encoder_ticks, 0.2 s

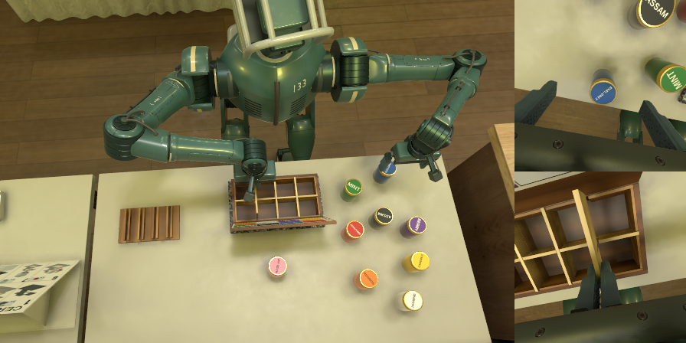R joints 122 29 -108 125 -71 73 -91, 329 -73 886, 5 0 -100, 0 -100 0, 4. L joints 144 87 -125 128 104 -104 42, 308 359 918, 0 0 -100, 0 -100 0, 110. Torso joints 256. Base. Camera 682 -86 1929, -36 2 -93, 7 100 0
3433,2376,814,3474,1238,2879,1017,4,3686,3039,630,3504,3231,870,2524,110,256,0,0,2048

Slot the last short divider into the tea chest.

3432,2376,813,3475,1236,2878,1019,0,3686,3039,630,3504,3231,870,2524,110,256,0,0,2048
